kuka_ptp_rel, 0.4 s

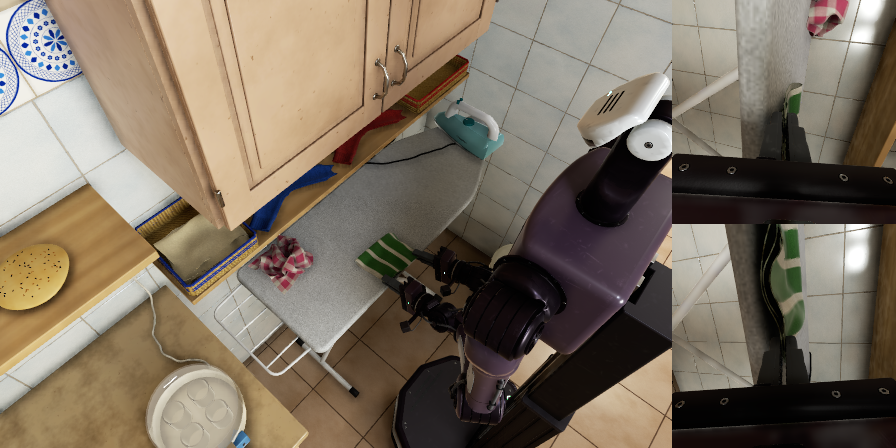R joints -12 21 -59 77 54 8 -58, 399 -105 897, 97 10 -24, 24 -1 97, 4. L joints -10 6 -56 68 54 10 -66, 412 28 897, 97 -5 -24, 24 0 97, 4. Torso joints 945. Base. Camera 51 623 2140, 40 -42 -81, -74 -67 -2

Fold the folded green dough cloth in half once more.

R: GRIP(0.0)
L: PTP_REL {A1 0.01, A2 0.38, A3 -0.18, A4 1.17, A5 0.15, A6 -0.43, A7 -0.67}
L: GRIP(23.9)
